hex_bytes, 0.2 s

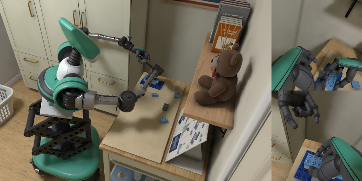R 139 1002 1333, -39 90 22, 44 -3 90, 19, tips 17 23 124, 16 70 125, 7 45 62, -10 42 56, -22 42 51. L 111 926 1415, 36 57 -74, -90 -1 -45, 35, tips 15 -12 124, 15 -81 125, 6 -44 74, -10 -40 66, -21 -39 60. Base. Camera 1057, 3 65 76, 100 -5 0

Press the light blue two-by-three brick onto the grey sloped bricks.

7C77C26EE7977F98DBA3A7EC7928007F98838008007E98518027DC83D7FB7F1823800800800800800800A1B800800800800800800800800800800800800800800800800800800
